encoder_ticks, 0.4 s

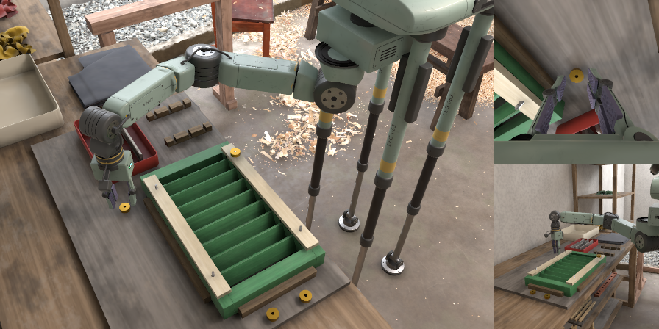R joints 46 96 -84 74 -86 97 -26, 830 -97 64, 0 0 -100, 81 -59 0, 38. Torso joints 587. Base. Camera 1007 747 981, -39 -59 -71, -83 56 0
2574,3136,1088,2889,1067,3153,1758,38,587,0,0,2048

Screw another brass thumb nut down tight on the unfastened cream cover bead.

2574,3128,1082,2892,1061,3144,1762,38,587,0,0,2048
